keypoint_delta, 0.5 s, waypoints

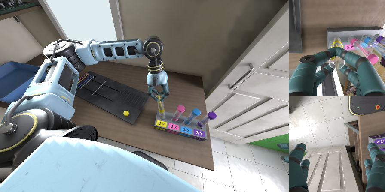R 466 317 4, 0 100 0, -90 0 44, 112, tips 19 -66 131, 19 66 131, -19 66 131, -19 -66 131. L 74 376 275, 20 94 -27, 94 -26 -22, 0, tips 19 2 130, 19 -5 130, -19 -11 131, -19 11 131. Base. Head 26 53. Camera 568, 0 80 59, 100 0 0

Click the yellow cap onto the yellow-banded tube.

R501501499501499500501499500 L555483426454518562453508564t499497499i500507496m500508497r500492497 B500500500
